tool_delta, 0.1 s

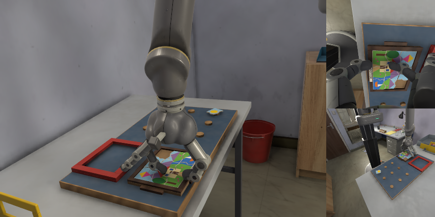R -7 379 556, -3 100 4, -89 -4 45, 41, tips 0 -33 158, 30 123 158, 0 31 160, -30 123 159. Base. Camera 1182, -3 35 94, 100 9 0

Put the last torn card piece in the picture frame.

R497500490500500500501t500500500i500502498m500500500r500502498 B500500500
